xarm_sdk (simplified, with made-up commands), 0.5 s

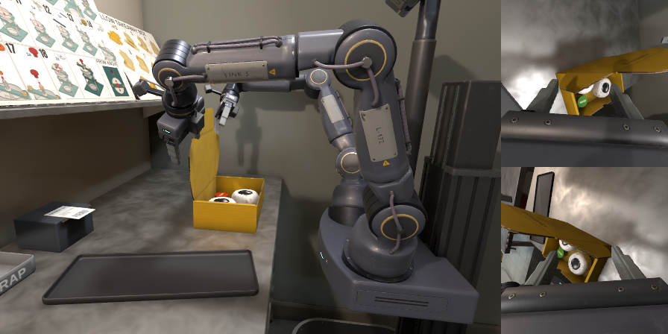R 537 -199 240, 13 66 -74, 46 -70 -55, 80. L 530 162 239, 15 -63 -76, -30 -76 57, 77. Base. Camera 290 839 365, 12 -96 -24, -99 -13 3
right.set_servo_cartesian([537.3, -199.4, 240.3, -143.3, -23.4, 16.6])
right.set_gripper_position(620)
left.set_servo_cartesian([529.8, 162.0, 238.7, 143.0, -17.7, -8.3])
left.set_gripper_position(596)
base.move(0.0, 0.0, 0.0)

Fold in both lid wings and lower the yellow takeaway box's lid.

right.set_servo_cartesian([536.8, -161.8, 228.8, -142.7, -20.9, 12.8])
right.set_gripper_position(582)
left.set_servo_cartesian([529.7, 123.4, 227.3, 142.6, -15.3, -5.4])
left.set_gripper_position(541)
